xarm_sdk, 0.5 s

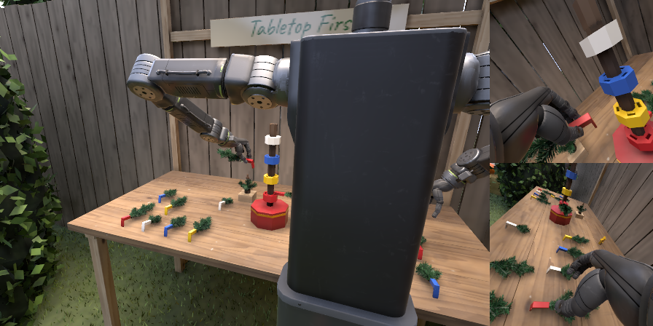R 386 -243 143, -31 10 -95, 45 89 -6, 45, tips 13 11 104, 20 68 105, 5 68 105, -8 34 55, -18 33 50. L 413 373 250, 23 -30 -93, -91 27 -32, 7, tips 13 -26 105, 20 -45 106, 6 -46 105, -8 -36 47, -18 -35 43. Base. Camera -548 28 541, 90 33 -29, 35 -94 0
right.set_servo_cartesian([385.7, -243.3, 143.1, -176.5, -18.7, 151.9])
right.set_gripper_position(476)
right.move_thumb(12.7, 10.7, 104.4)
right.move_index(19.7, 68.2, 105.4)
right.move_middle(5.2, 68.5, 104.8)
right.move_ring(-8.1, 33.9, 55.3)
right.move_little(-18.2, 33.3, 49.7)
left.set_servo_cartesian([413.2, 372.8, 250.4, -161.1, -12.0, -110.8])
left.set_gripper_position(74)
left.move_thumb(13.4, -26.1, 105.0)
left.move_index(20.4, -45.1, 106.4)
left.move_middle(5.9, -46.3, 105.0)
left.move_ring(-8.1, -36.0, 46.9)
left.move_little(-18.2, -34.8, 42.7)
base.move(0.0, 0.0, 0.0)

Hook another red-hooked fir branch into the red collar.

right.set_servo_cartesian([385.4, -248.8, 105.7, -178.7, -21.7, 170.1])
right.move_thumb(12.7, 10.7, 104.5)
right.move_index(20.3, 68.5, 105.1)
right.move_ring(-8.1, 34.0, 55.3)
right.move_little(-17.4, 32.6, 49.9)
left.set_servo_cartesian([404.9, 368.1, 200.2, -173.9, -9.4, -92.0])
left.set_gripper_position(0)
left.move_thumb(15.5, -44.1, 99.0)
left.move_index(17.9, -35.0, 102.6)
left.move_middle(5.0, -39.2, 101.3)
left.move_ring(-8.2, -36.1, 46.7)
left.move_little(-17.9, -34.9, 42.7)
base.move(0.0, 0.1, 0.0)
